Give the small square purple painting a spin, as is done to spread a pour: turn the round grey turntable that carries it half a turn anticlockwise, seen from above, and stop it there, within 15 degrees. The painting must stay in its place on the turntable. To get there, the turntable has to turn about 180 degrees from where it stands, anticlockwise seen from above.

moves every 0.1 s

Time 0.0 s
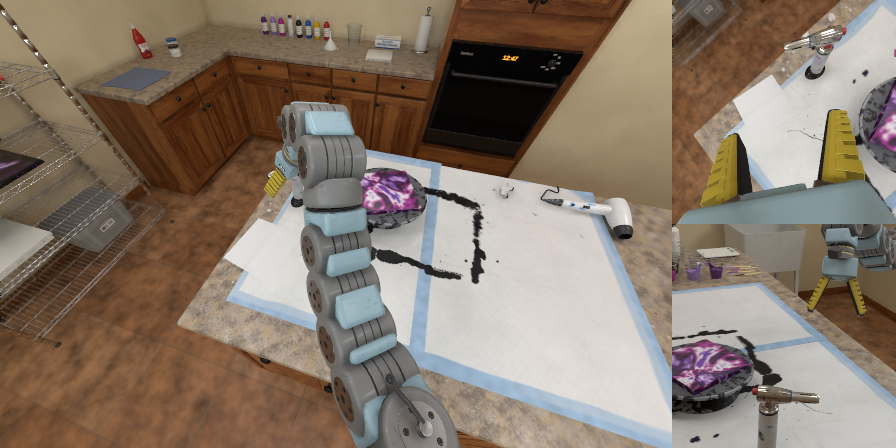C552 R470613373469589533571499570092e500584305

R500500500500500500460
R502500502501500499460
R504500504503501497460e492502498
R507500508505501493500e482505497
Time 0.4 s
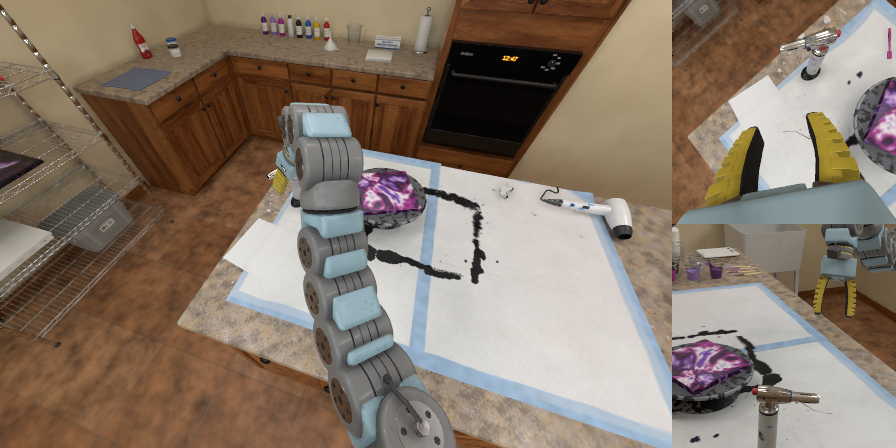C552 R471613374472589536571494570051e499585304

R510499512509502489500e469508497
R515500514510503486500e462511495
R515501514510503485500e463511494
R516501515510503484500e468510494
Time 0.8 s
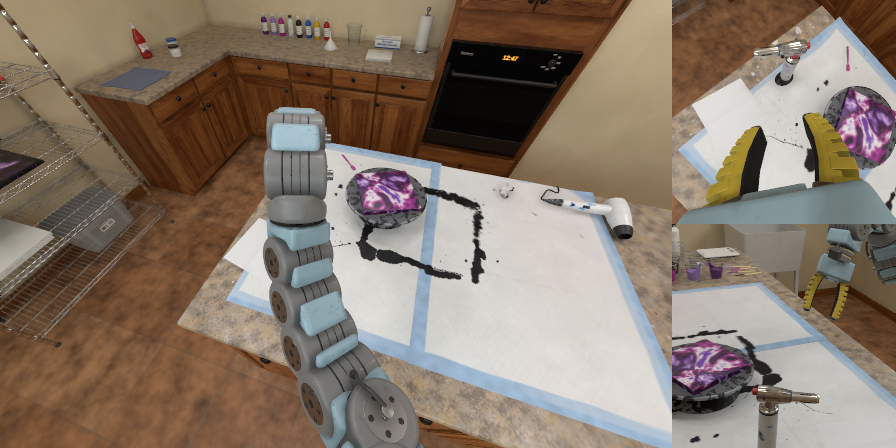C552 R477612381491586550570470565051e485589303

R516502514510503483500e469512494
R517505515510503483500e469518494
R517510514510504484500e470523495
R517515514510504484500e470530495
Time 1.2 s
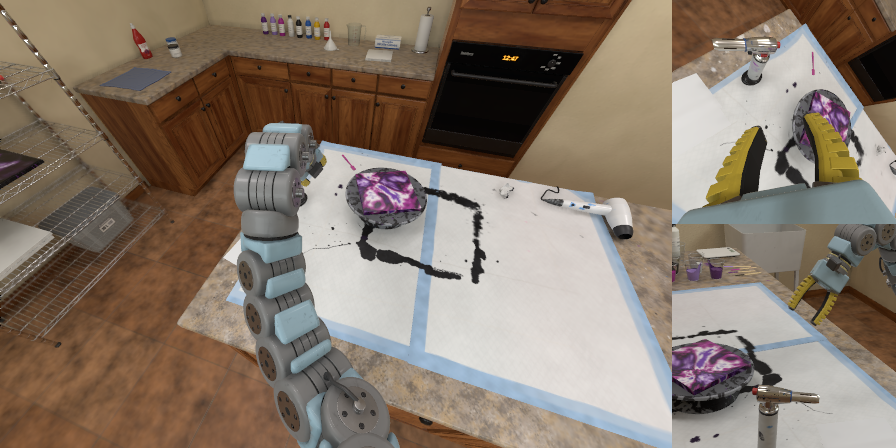C552 R485615387513578561563446556051e473596301

R517521513509503483500e472538497
R517528513509503483500e478544496
R518532513509504482500
R518537512509504482500
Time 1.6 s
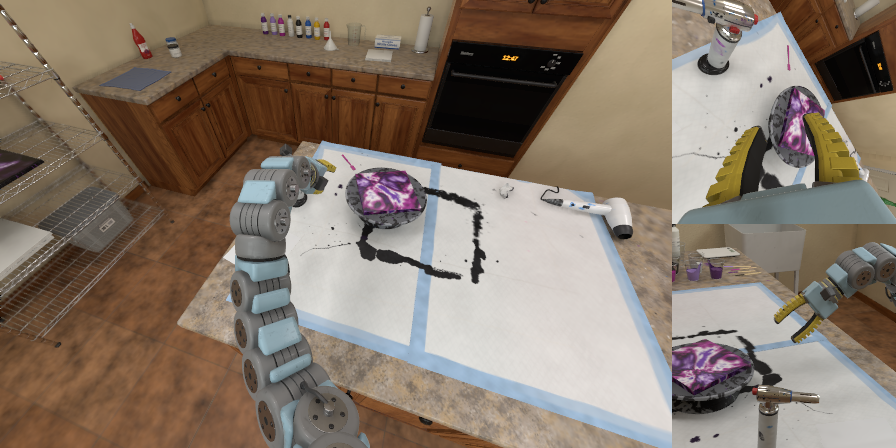C552 R493628393534564568549426545051e465613300

R517542512509504483500
R517547511508504484500
R516550510507503485500
R514545509506502487500
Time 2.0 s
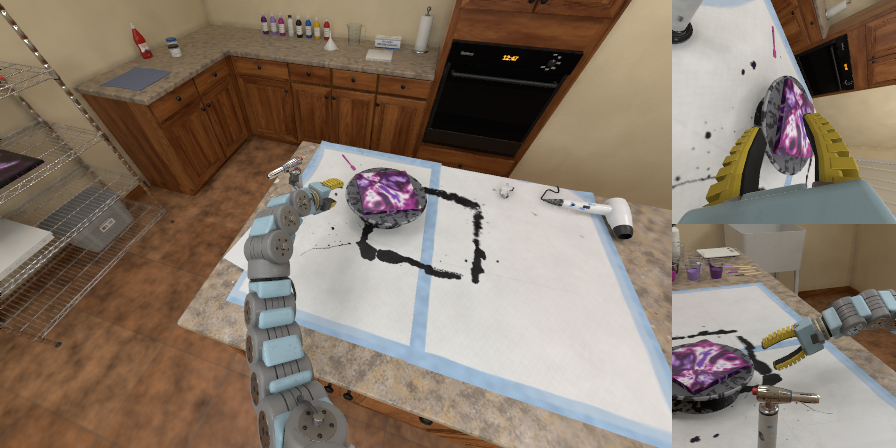C552 R500648398551547572532412534051e465634297

R511539508505502489500
R507530505504501492500
R505520502503500495500
R503511501501500498500
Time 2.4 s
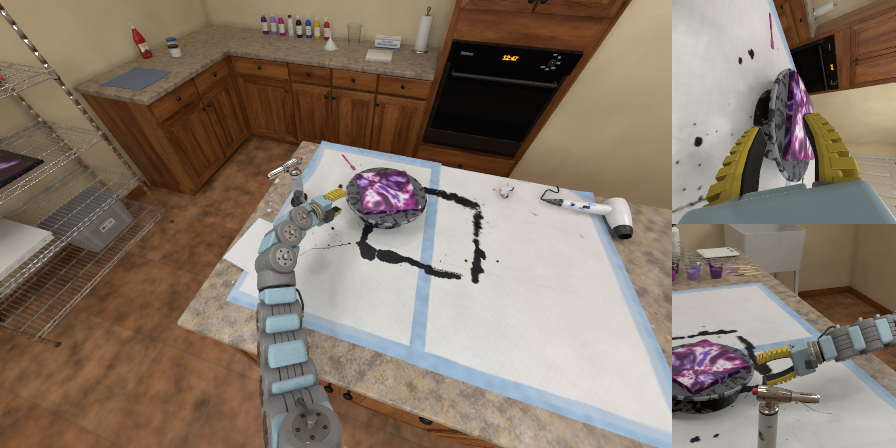C552 R503659400557538573523407530051e468645296

R501504501
hold
hold
R500501500
R500506501
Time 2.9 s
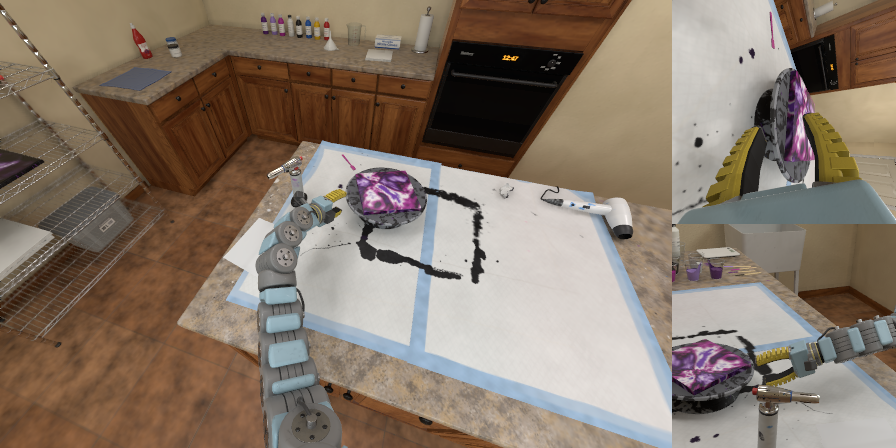C552 R504660400557537573523407529051e468646296

R502511503
R504516506
R507519509
R512517512
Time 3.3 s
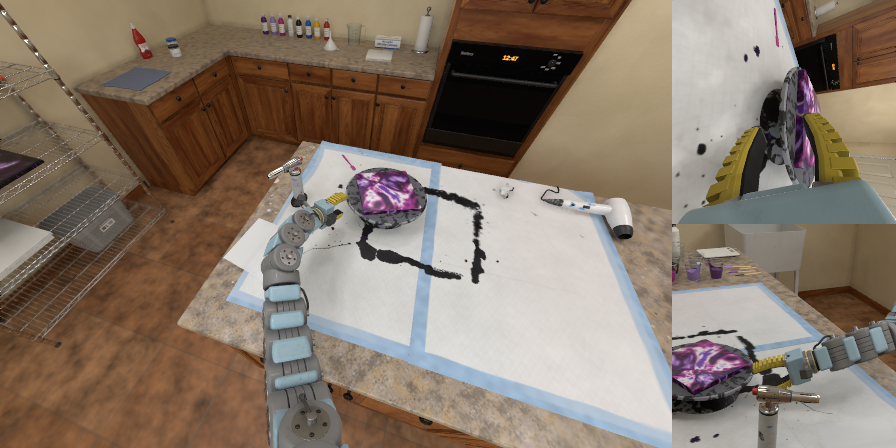C552 R505667403558537573523407529051e471648298

R514513515
R515505515
R513503512
R510502508
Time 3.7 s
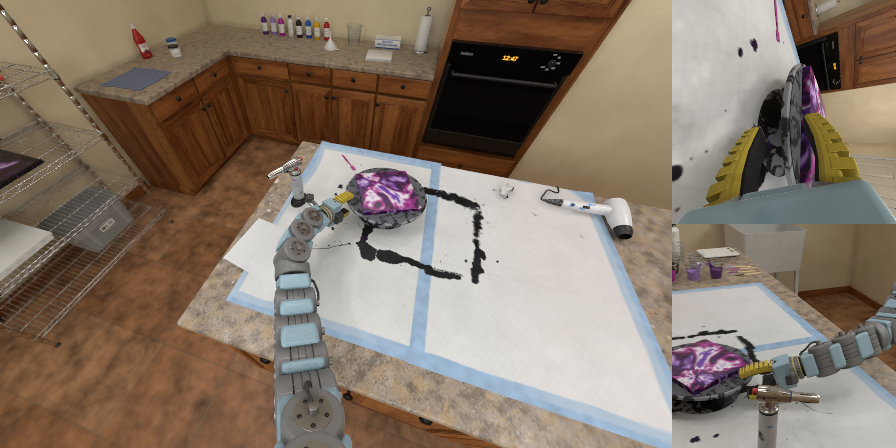C552 R511670409558537573523407529051e477645304

R507501506
hold
hold
hold
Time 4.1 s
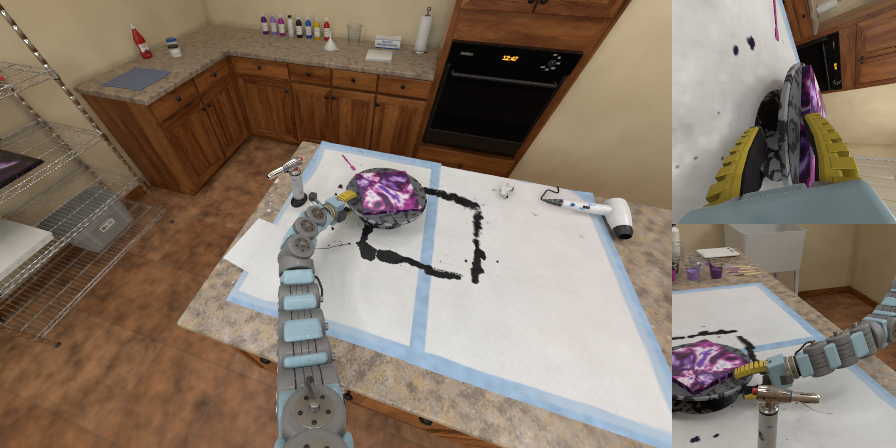C552 R513671410557538573523407529051e479644306

hold
R501499500500500500460
R500500500500500500460
R500500500500500500463
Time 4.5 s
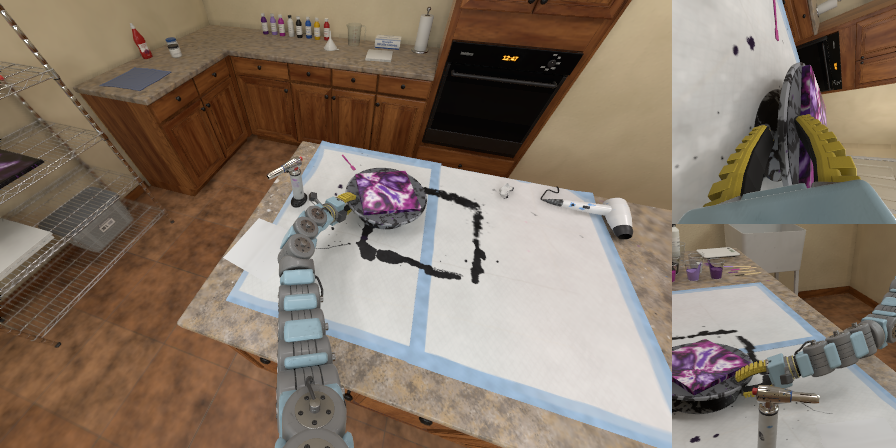C552 R513671410557538573523407530021e479644306

hold
hold
R500501500500500500495
hold
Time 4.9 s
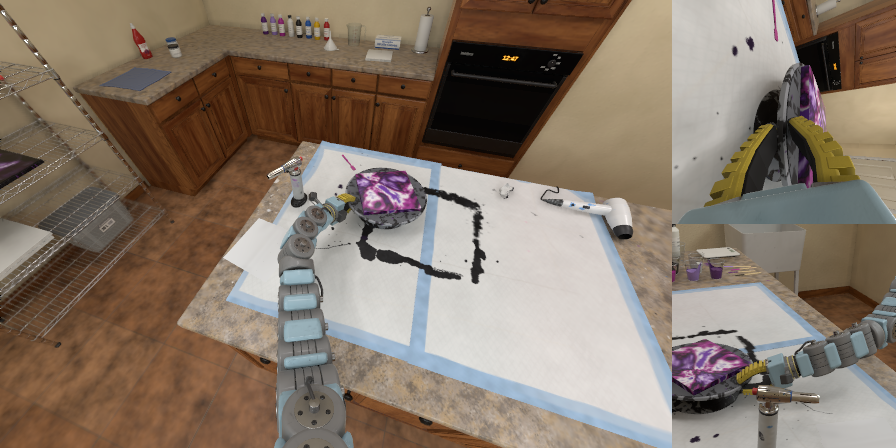C552 R513670410557537573523407529013e479644306

hold
R500501499
R501501497499498500500
R502501493499495500500
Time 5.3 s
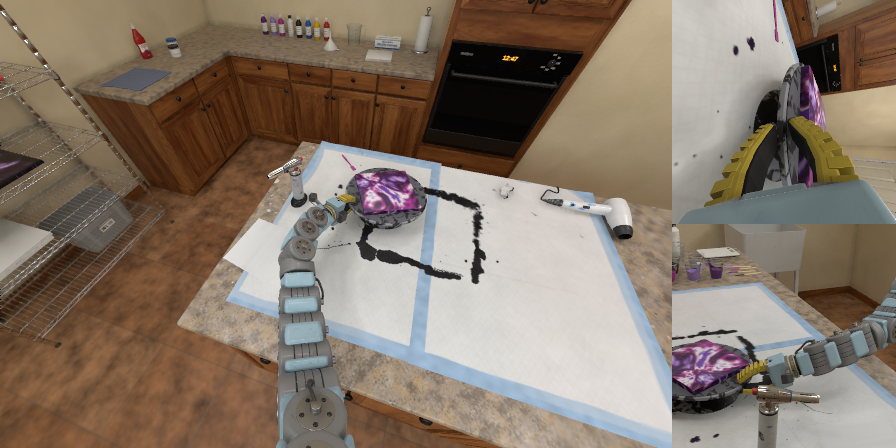C552 R513670409556537574522407530013e479645305

R505502487499492500500
R508503481500489500500
R511503479500488500500
R513503479499487500500
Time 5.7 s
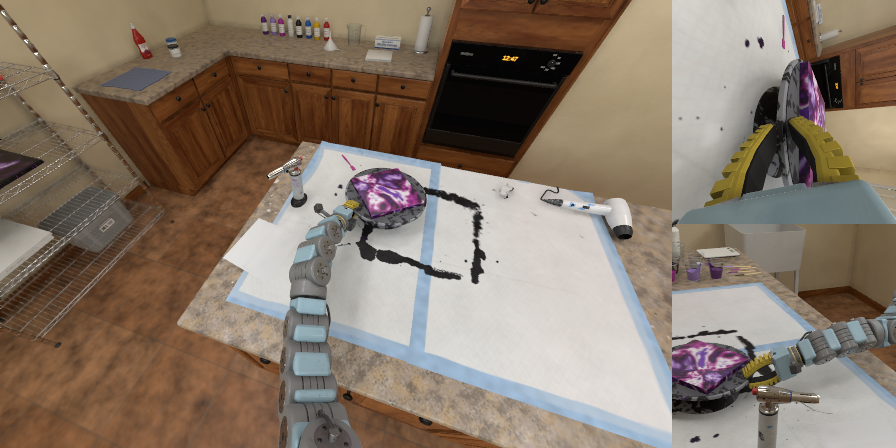C552 R517670402542537583517407533013e483653293

R514503481499488500500
R515502483499489500500e508494482
R516502484499489500500e509497485
R519502484499488501500
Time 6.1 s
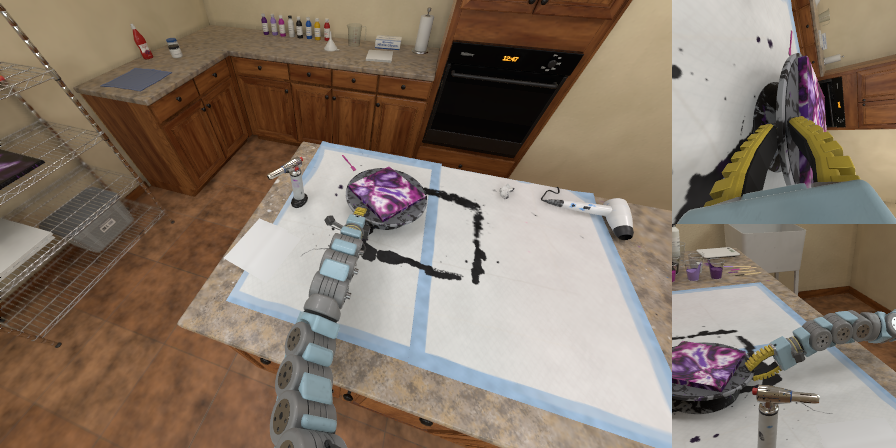C552 R524671394526537589511407536013e486654284

R522502485500487500500
R523502487500486500500
R525502488499485500500
R529502490499484500500
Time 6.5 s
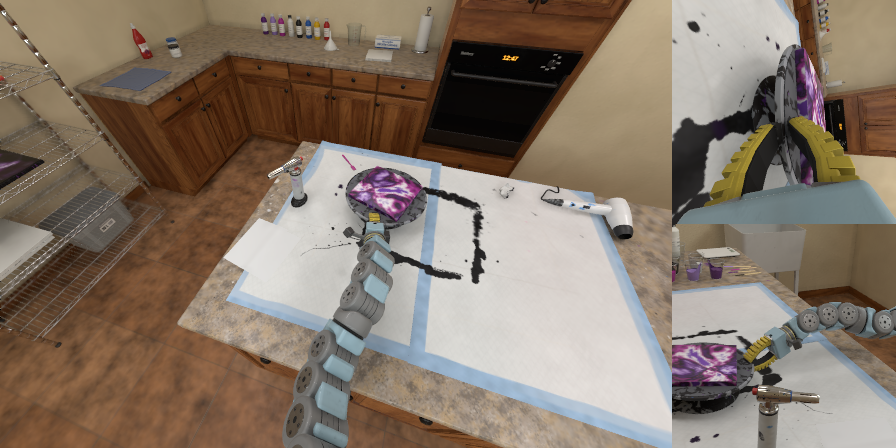C552 R533670388506537593502407537013e499657280

R531502492499483500500
R531502495499483500500
R532501499499482500500
R532501500499483500500
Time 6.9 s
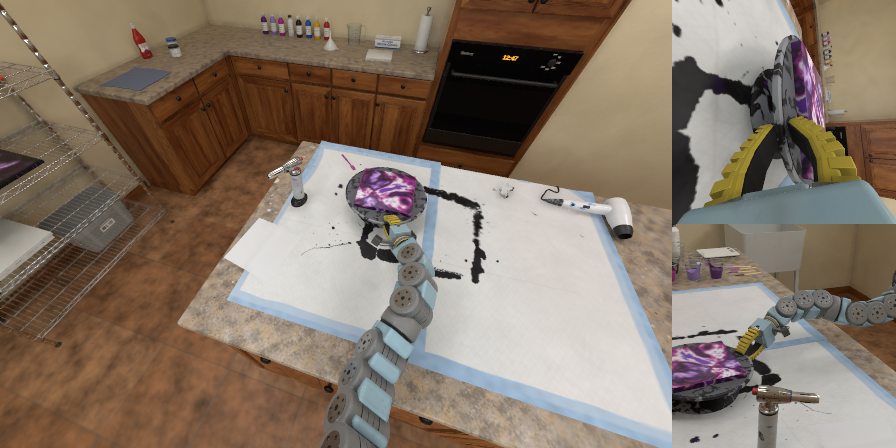C552 R546670387481536591492407536013e525657280

R529501501499485500500
R524502503499486500500
R522502504498488499500e553476509
R519501504498490499500e544477510
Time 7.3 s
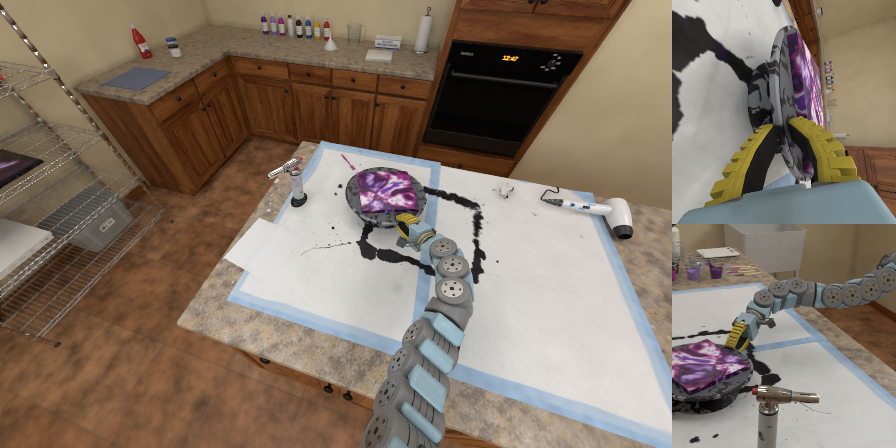C552 R556670388463536585485407533013e550647282

R514502505498492500500e536474512
R514502505499493500500e532470513
R511502504499494499506e526470513
R508501502498497499504e519473511
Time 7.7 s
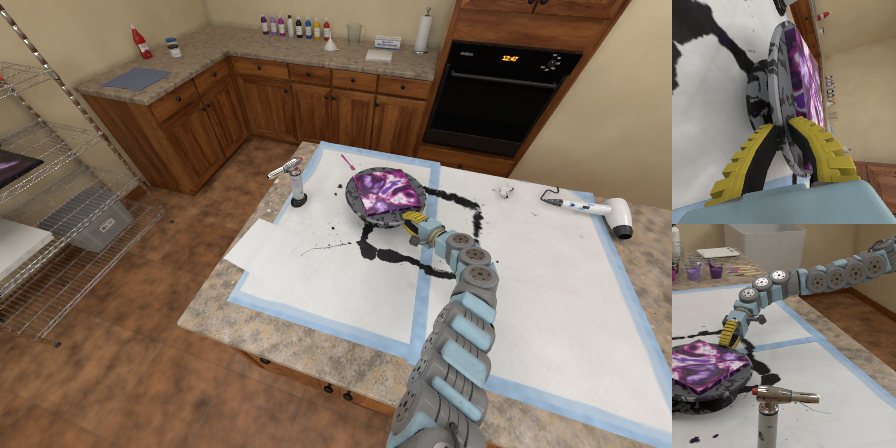C552 R561671390454536581483407531013e565636287

R505501501498499499500e509484506
hold
R501501500499500499500
hold
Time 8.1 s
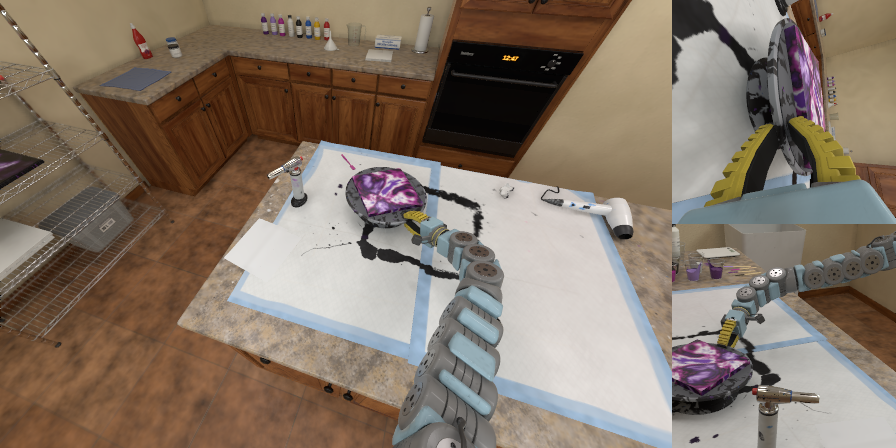C552 R562670390453537581482407532013e567632289

hold
hold
R501501499499500500539
hold
R500500500
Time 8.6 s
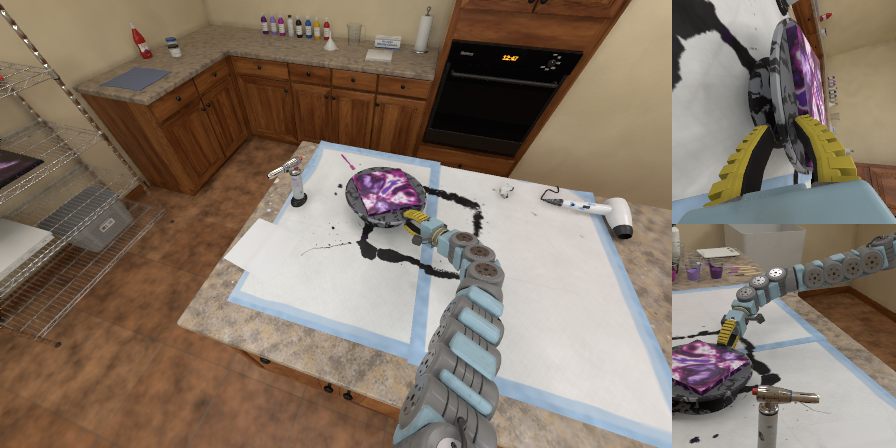C552 R563671390453537580482407532028e568631289

R499499501500500499500
hold
hold
R501500499
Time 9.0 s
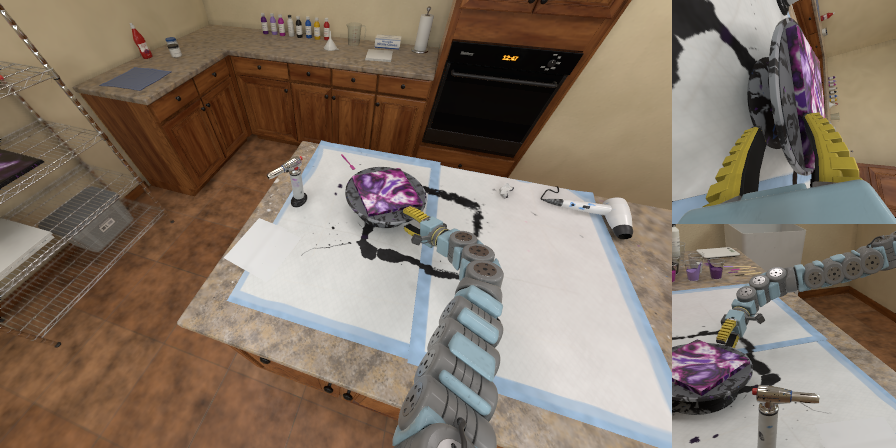C552 R562670390454538580481407532052e567631289

R503500494
R505501487
R505502481500502500500e497519480
R504499480500503500500e491521478
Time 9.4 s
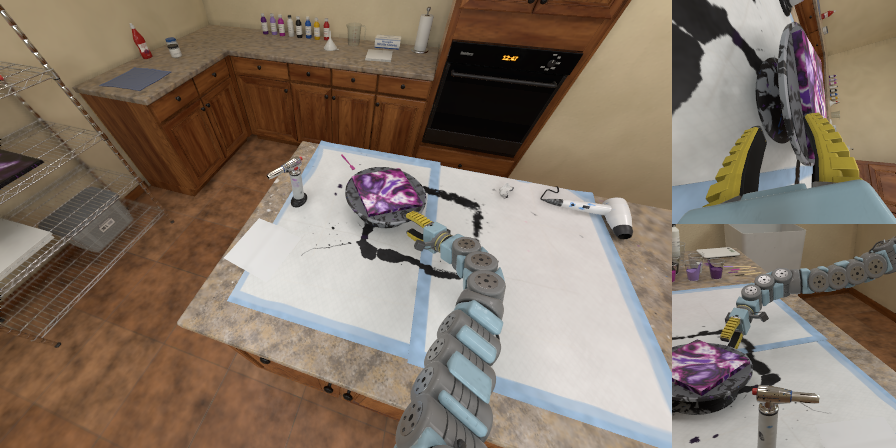C552 R564671384455538581481408533052e566637283

R503497479501503501500e486524479
R498498481501504501500
R492499485500506500500
R486498490500506500500
